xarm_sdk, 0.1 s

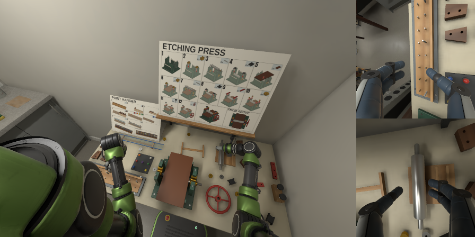R 582 -173 942, 34 13 -93, 4 -99 -12, 52, tips 0 -35 146, 12 34 147, -12 34 146. L 279 448 1017, -47 28 -84, 85 -11 -51, 43, tips 0 31 145, 12 -30 146, -12 -30 146. Base. Camera 107 20 1776, 62 17 -77, 26 -97 0
right.set_servo_cartesian([582.0, -173.0, 941.6, -172.7, -20.0, -0.3])
right.set_gripper_position(348)
right.move_thumb(0.0, -35.1, 145.5)
right.move_index(11.5, 33.6, 146.6)
right.move_middle(-11.5, 33.8, 146.1)
left.set_servo_cartesian([279.2, 448.4, 1017.0, -148.8, -10.5, 76.0])
left.set_gripper_position(293)
left.move_thumb(0.0, 30.6, 144.8)
left.move_index(11.5, -29.9, 146.1)
left.move_middle(-11.5, -29.9, 146.3)
base.move(0.0, 0.0, 0.0)

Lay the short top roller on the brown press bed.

right.set_servo_cartesian([580.7, -173.7, 938.4, -171.8, -19.2, 0.0])
right.set_gripper_position(349)
right.move_thumb(0.0, -34.3, 145.9)
right.move_index(11.5, 33.9, 146.5)
right.move_middle(-11.5, 34.1, 146.1)
left.set_servo_cartesian([279.4, 448.6, 1016.9, -148.7, -10.5, 76.0])
left.move_thumb(0.0, 30.2, 144.8)
left.move_index(11.5, -29.9, 146.0)
left.move_middle(-11.5, -30.0, 146.2)
base.move(0.0, 0.1, 0.0)
